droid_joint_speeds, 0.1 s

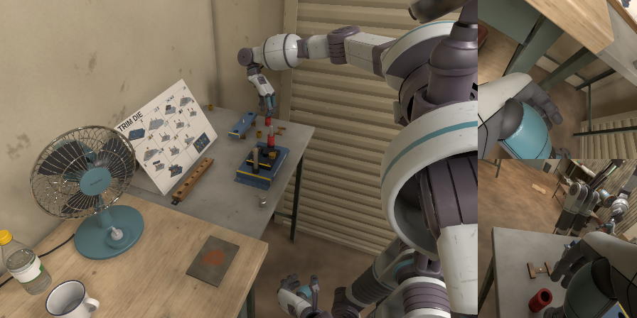R joints 75 66 -81 54 112 -107 -146, 522 -688 940, -3 3 -100, -68 73 5, 42, tips 21 27 153, 34 89 154, 9 89 154. L joints -16 49 -39 125 36 -23 77, 221 25 778, -20 -90 -39, -87 -2 49, 40, tips 21 -27 153, 30 -88 155, 6 -88 154. Torso joints 559. Base. Camera 211 596 1695, 26 -74 -62, -95 -31 -4

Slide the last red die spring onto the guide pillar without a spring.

[-0.08, 0.06, 0.00, 0.05, 0.01, 0.06, -0.04, 0.67, 0.000, 0.022, 0.000, 0.000, -0.020, 0.000, 0.000, -0.029, 0.000, -0.01, 0.00, 0.00, 0.00, -0.01, 0.00, 0.00, 0.66, 0.000, 0.000, 0.000, 0.000, 0.000, 0.000, 0.000, 0.000, 0.000, 0.000, 0.000, 0.000, 0.00]
